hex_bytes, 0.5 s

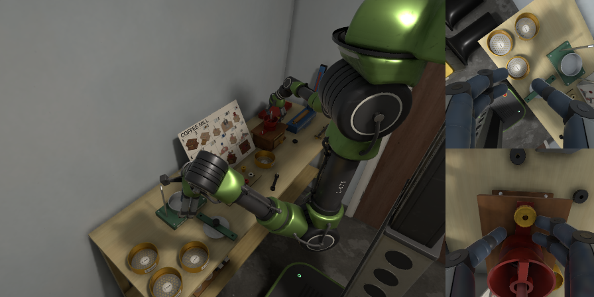R 291 836 1325, -1 100 0, 85 1 -53, 34, tips 0 -26 145, 12 27 147, -12 23 146. L -113 608 506, -29 95 6, -15 -10 98, 30, tips 0 24 146, 12 -23 147, -12 -23 147. Base. Camera 1765, 0 62 78, 100 1 0

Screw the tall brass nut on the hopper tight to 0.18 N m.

90B802805800800800BB680080080080080E80580081F7FE800801801800800800C29800800800800800800800800800803804801
